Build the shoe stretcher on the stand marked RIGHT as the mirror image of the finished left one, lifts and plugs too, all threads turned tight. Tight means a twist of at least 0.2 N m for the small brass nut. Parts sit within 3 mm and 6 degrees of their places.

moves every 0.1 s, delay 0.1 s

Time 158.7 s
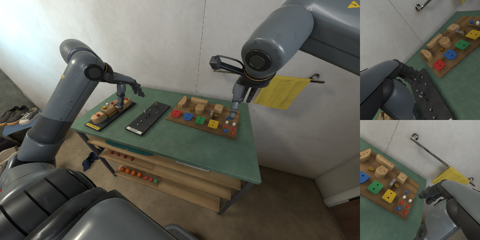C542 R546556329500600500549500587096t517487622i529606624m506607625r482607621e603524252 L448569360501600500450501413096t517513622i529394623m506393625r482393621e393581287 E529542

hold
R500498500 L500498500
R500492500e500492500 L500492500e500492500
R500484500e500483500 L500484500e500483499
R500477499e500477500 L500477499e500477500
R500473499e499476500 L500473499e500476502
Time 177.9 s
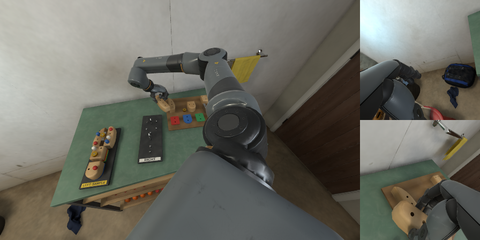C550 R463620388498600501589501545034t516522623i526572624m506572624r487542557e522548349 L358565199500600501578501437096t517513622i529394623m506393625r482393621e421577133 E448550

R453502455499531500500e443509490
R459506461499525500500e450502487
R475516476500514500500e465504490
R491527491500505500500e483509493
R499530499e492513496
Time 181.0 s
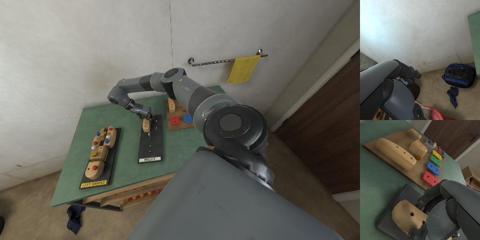C550 R447641372499600498600501507034t517522623i526572624m506572624r487542557e497559342 L358565199500600501578501437096t517513622i529394623m506393625r482393621e421577133 E448550

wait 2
Rt503524494r500501499
R501500499t502512498i500494499m500494499
Rt500499500i500501500m500500501r500499500
Rm500501500r500499501
R500500500t500499500i500502500m500502500
Rt500499500i500502500m500502499
Rt500498500i500503500m500504500
Rt499494500i500505500m500507500r500499504
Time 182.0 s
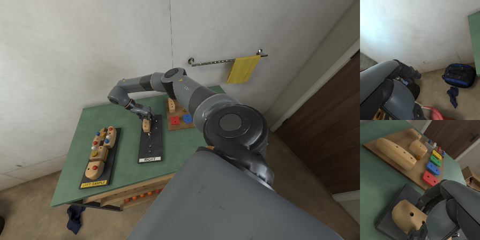C550 R447641372499600498600501507039t517519623i526574625m506574624r487542557e497559342 L358565199500600501578501437096t517513622i529394623m506393625r482393621e421577133 E448550

Rm500507500r500499505
Rt500497500m500505500r500499505
Rm500501500r500499505
R500493500i500501500m500498500r500499504
R501482500r500500503
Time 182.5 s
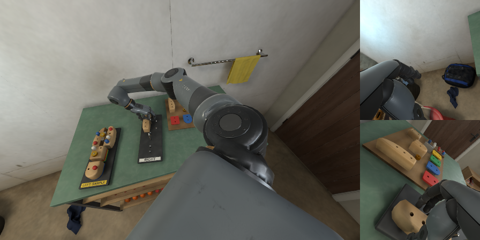C550 R447641372499600498600501507050t517514623i526579625m506581624r487540564e497559343 L358565199500600501578501437096t517513622i529394623m506393625r482393621e421577133 E448550

R510477509r500500502
R525479522500499500500
R537485532500498499500
R543491537501498499500
R545496539501497500500
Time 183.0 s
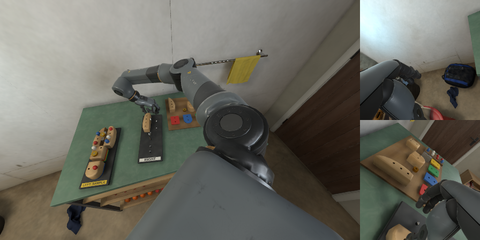C550 R458631382499600498600501509049t517514623i527579625m506580624r487540567e510551348 L358565199500600501578501437096t517513622i529394623m506393625r482393621e421577133 E448550

R545500539501497500500
R543503537501498500500
R540506535501498499500
R533510529
R522513520500499500500
